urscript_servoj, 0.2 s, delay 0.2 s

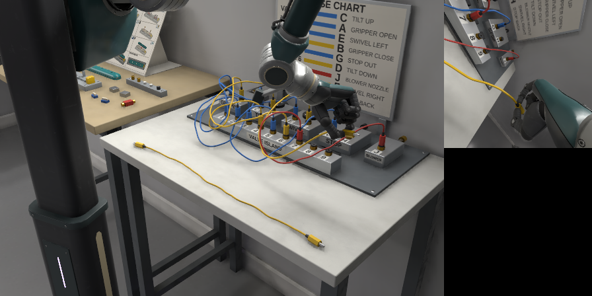R joints -9 116 -60 139 -3 -70 101, 225 -502 173, -19 -61 -77, 95 -30 0, 1, tips 18 35 106, 20 59 107, 7 45 62, -10 43 56, -22 42 51. Torso joints 841. Base. Camera -656 -643 600, 79 39 -46, 43 -90 -2
servoj([-0.1537, 2.0291, -1.0518, 2.4283, -0.0596, -1.2291, 1.7671])
rq_move(251)
set_thumb([0.018, 0.035, 0.106])
set_index([0.020, 0.059, 0.107])
set_middle([0.007, 0.045, 0.062])
set_ring([-0.010, 0.043, 0.056])
set_little([-0.022, 0.042, 0.051])
set_torso([0.841])
set_base([0.000, 0.000, 0.0000])

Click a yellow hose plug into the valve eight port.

servoj([0.0861, 2.2021, -1.1632, 2.3036, -0.2292, -0.5243, 2.0170])
rq_move(255)
set_thumb([0.019, 0.048, 0.099])
set_index([0.020, 0.048, 0.101])
set_middle([0.007, 0.044, 0.063])
set_ring([-0.010, 0.043, 0.055])
set_base([0.000, 0.000, -0.0003])
